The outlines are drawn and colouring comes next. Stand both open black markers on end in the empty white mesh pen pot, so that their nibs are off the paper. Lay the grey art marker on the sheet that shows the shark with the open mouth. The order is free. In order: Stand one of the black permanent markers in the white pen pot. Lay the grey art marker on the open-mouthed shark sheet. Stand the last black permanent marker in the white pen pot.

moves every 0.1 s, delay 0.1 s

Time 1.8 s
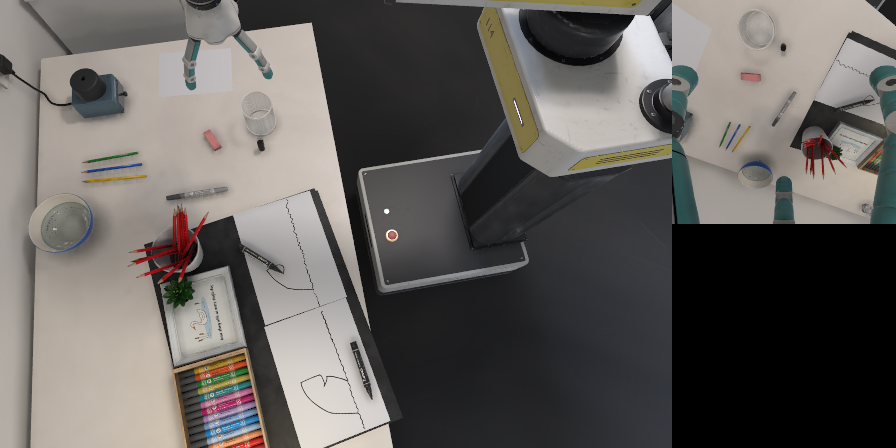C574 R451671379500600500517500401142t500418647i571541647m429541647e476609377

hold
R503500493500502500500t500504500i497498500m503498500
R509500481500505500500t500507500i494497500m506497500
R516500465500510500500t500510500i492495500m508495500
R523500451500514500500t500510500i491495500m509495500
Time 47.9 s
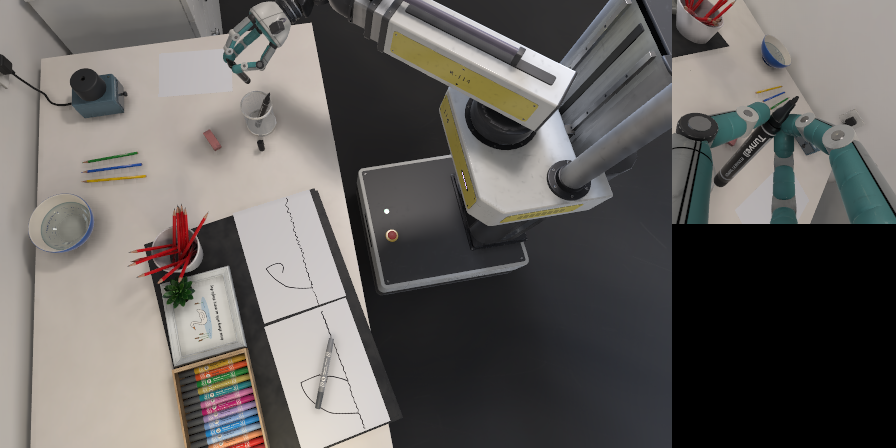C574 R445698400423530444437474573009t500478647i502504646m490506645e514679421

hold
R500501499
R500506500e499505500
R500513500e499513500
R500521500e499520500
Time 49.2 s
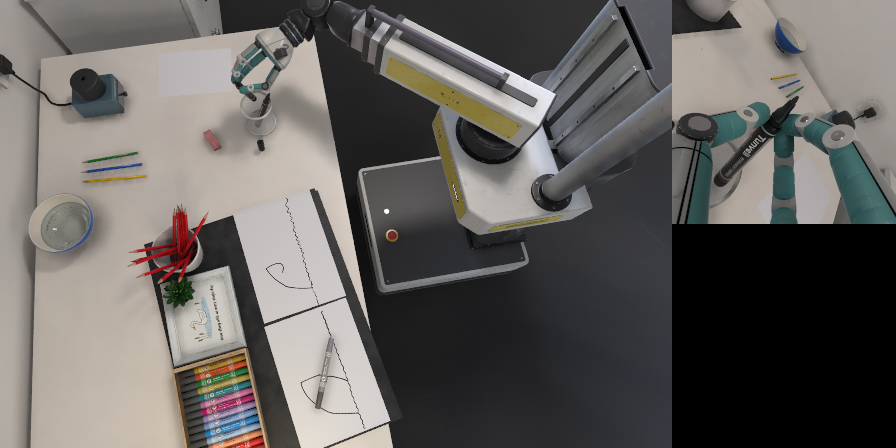C574 R445718400423531445437475573009t500478647i502504646m490506645e514699421

R500527500e499524500
R500527500e499524500
R500524500e500524501
R500518500e500522501
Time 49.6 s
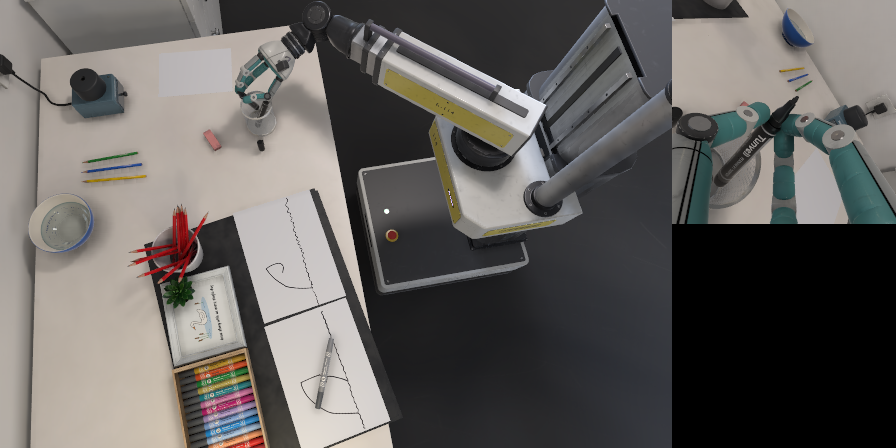C574 R445730400423532445437475573009t500478647i502504646m490506645e514711421

R500511500e500513501
Re500504500
hold
R500499500
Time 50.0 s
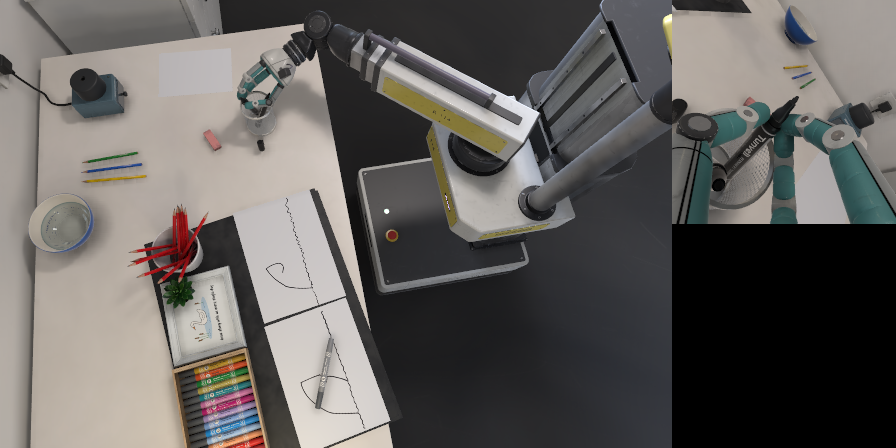C574 R445733400423530444437475574009t500478647i502504646m490506645e514715421

hold
hold
Rt500496499i499500500m501500500
Ri499500500m501500500
Rt500496499i499500500m501500500
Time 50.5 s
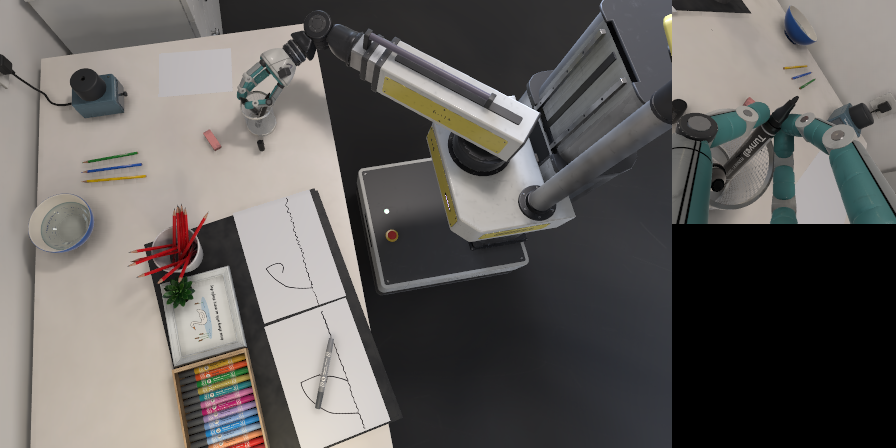C574 R445733400422530444437475574011t500477647i502504646m490506645e514715421

Rt500495499i499500499m501500499
Rt500493500
Rt500493501
Rt500496501
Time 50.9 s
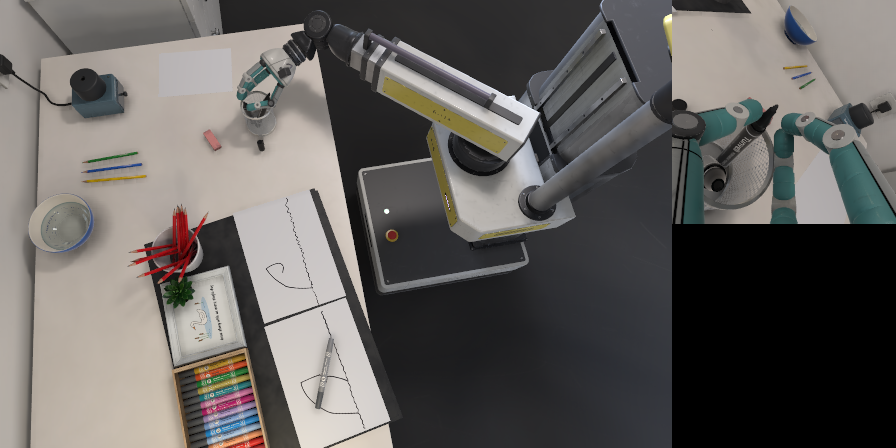C574 R445733400422530444437475574016t500470645i503504646m489506645e514715421

hold
hold
R500498500e499497500
R500492500e499491500
R500483500e500483500
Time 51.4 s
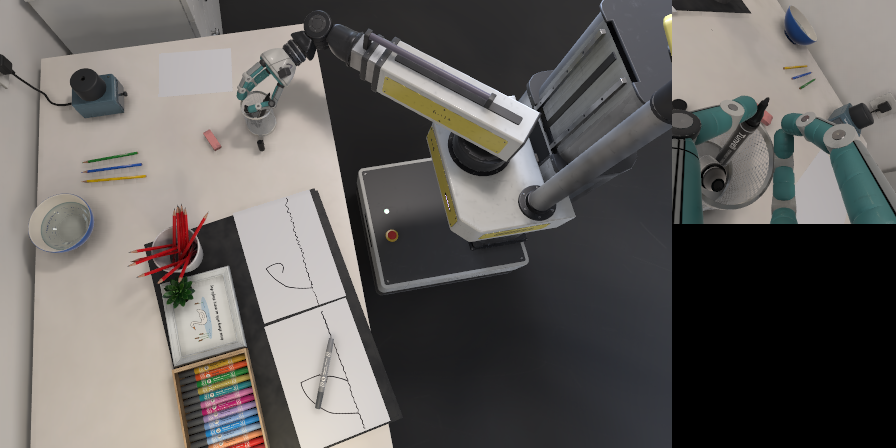C574 R445733400422530444437475574018t500466646i503504646m489506645e514715421

R500474500e500478501
R500469500e500475501
R500470500e500476501
R500473500e500476500
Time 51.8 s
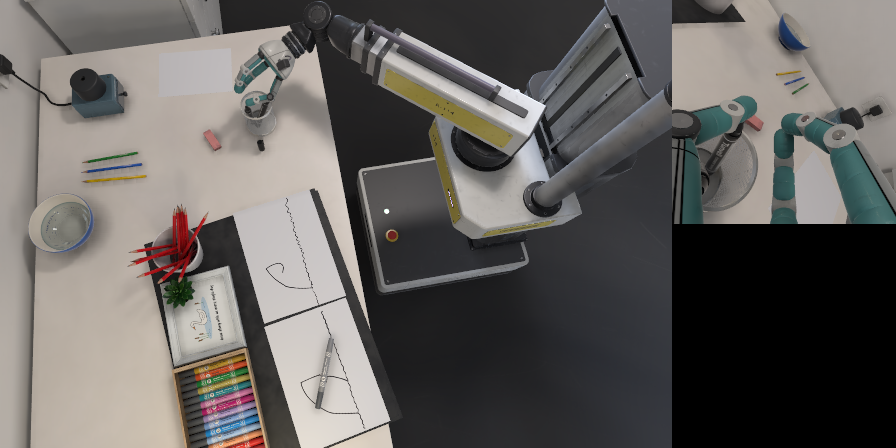C574 R445724400422529444437474574018t500466646i503504646m489506645e514707421

R500476500e499476500
R500481500e499477500
Re499487500
hold
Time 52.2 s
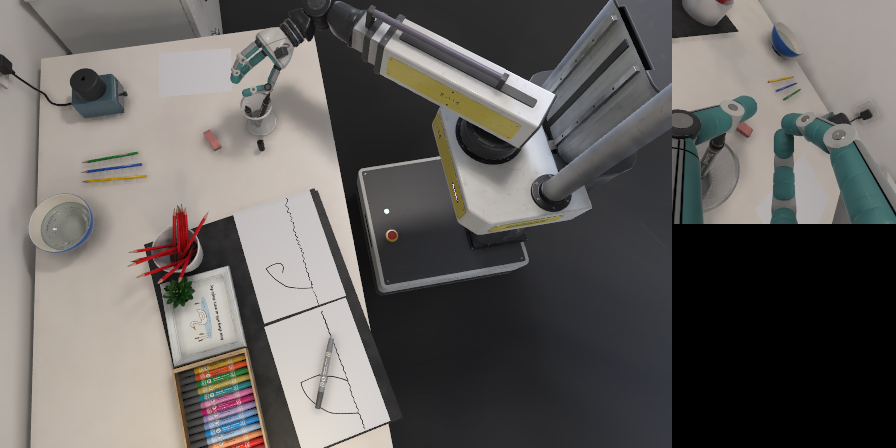C574 R445715400422529444437475574018t500466646i503504646m489506645e514697421

hold
hold
hold
R503500512500502500500t500510500i512505501m490506502
R506500526500505500500t500506500i521509500m487508501
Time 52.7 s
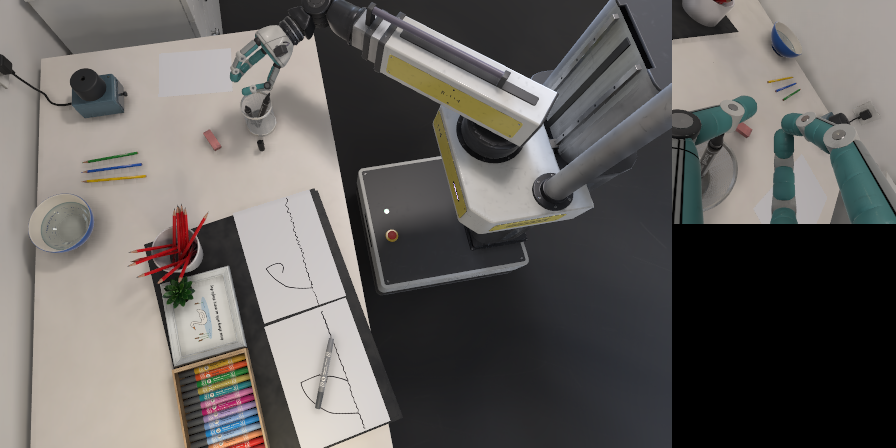C574 R445715400423530444437475574018t500466646i503504646m489506645e514696421

R510500541500508500500t500501500i522510500m485508501
R512500548500509500500t500493500i518509500m488507500
R513500552500510500500t500490500i514508500m489506500
R514500553500510500500t500489500i511507500m490506500
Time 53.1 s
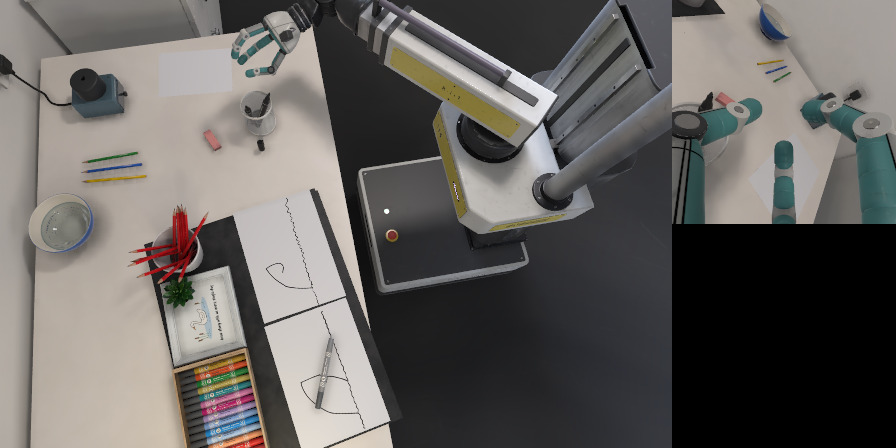C574 R449714414418530451444475579043t500469647i525514646m474515646e519696428

R515500552500511500500t500491500i509505500m492505500
R515500551500510500500i505503500
R512500542500508499500
R509501531501506499500
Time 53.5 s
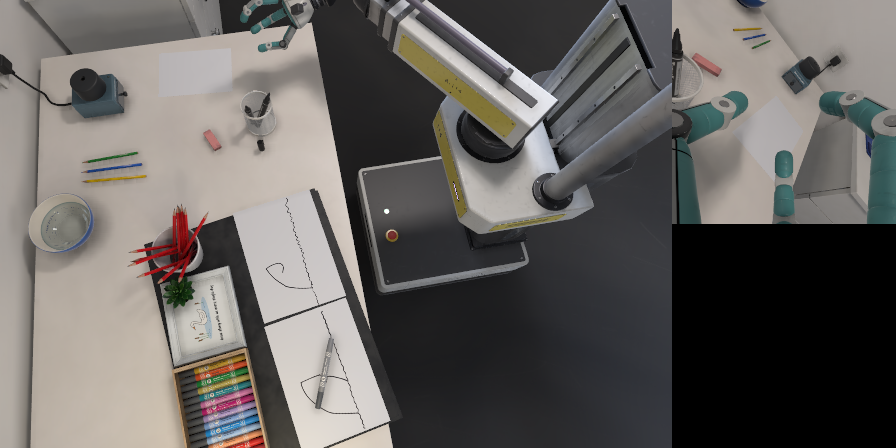C574 R455714438411530464457475587068t500457647i537521646m464521646e527696442

R505501516501504500500
hold
R500500501
R500500500
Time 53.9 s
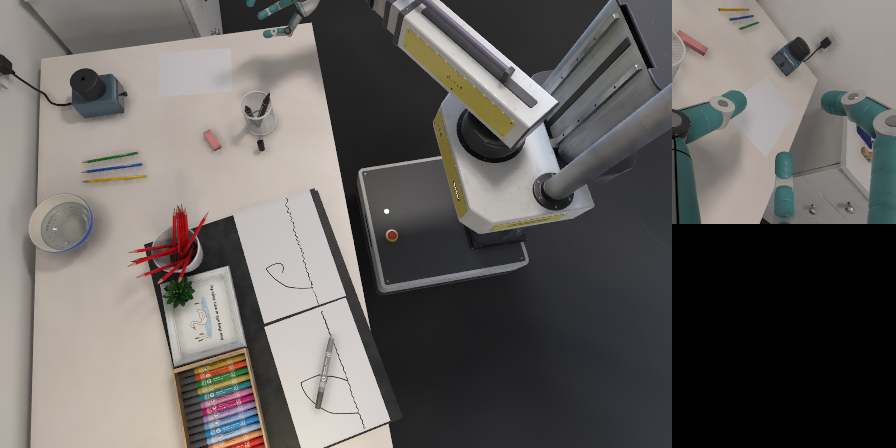C574 R457714444410530469460474588069t500457647i537521646m463521646e529696444

hold
hold
hold
hold
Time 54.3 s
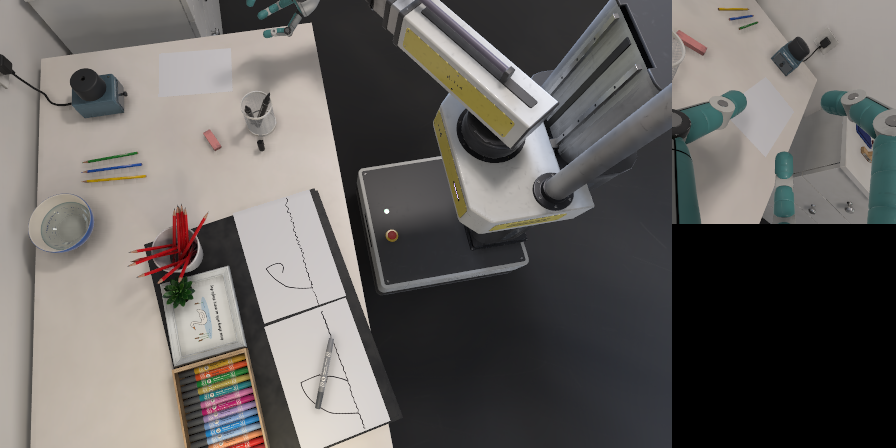C574 R457714444410530469461474588069t500457647i537521646m463521646e529696444

hold
hold
hold
hold
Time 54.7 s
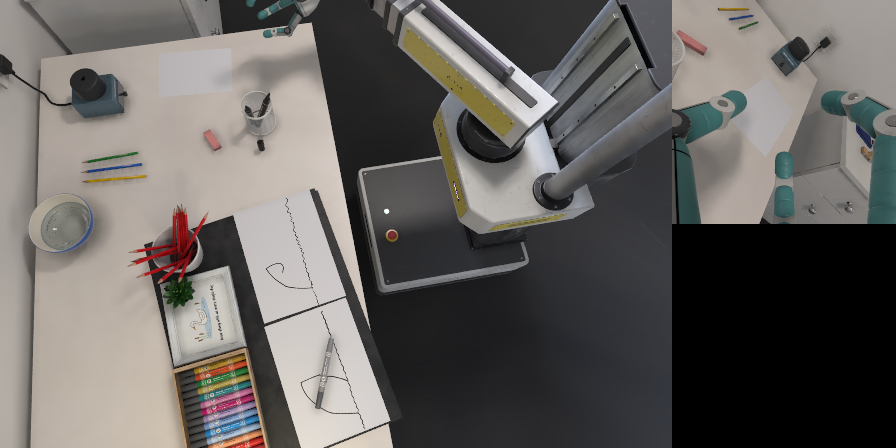C574 R457714444410530469461474588069t500457647i537521646m463521646e529696444

done
